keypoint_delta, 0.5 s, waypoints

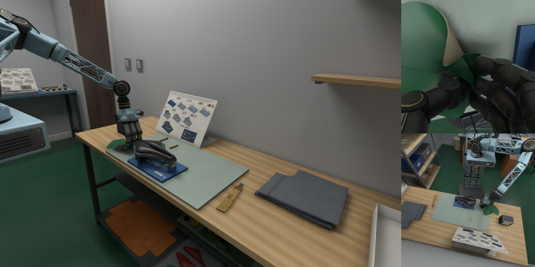R -354 448 1016, 16 97 -19, 68 -25 -69, 0, tips 0 -9 173, 30 16 177, 0 14 176, -30 13 178. Base. Camera 514, 1 36 93, 100 -4 0

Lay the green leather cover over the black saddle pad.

R510522492507498498509497500t500513494i500499500m500484493r500499500 B500500500
